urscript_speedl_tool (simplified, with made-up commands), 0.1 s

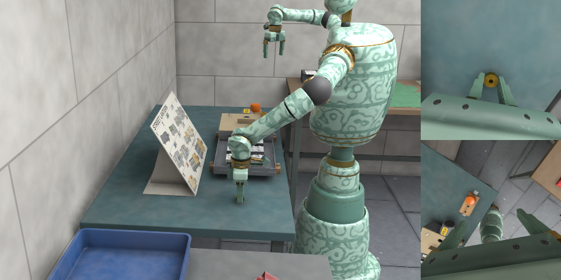R 334 483 2319, -1 100 0, 77 1 64, 110. L 102 772 1328, 1 100 0, -9 0 -100, 29. Base. Camera 792, 0 39 92, 100 0 0

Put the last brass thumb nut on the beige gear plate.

right: speedl(in_tool([0.000, 0.000, 0.000, 0.00, 0.00, 0.00]), a=5)
right: rq_move(0)
left: speedl(in_tool([0.004, -0.001, -0.072, 0.00, 0.00, 0.00]), a=5)
left: rq_move(255)
set_base([0.000, 0.000, 0.00])
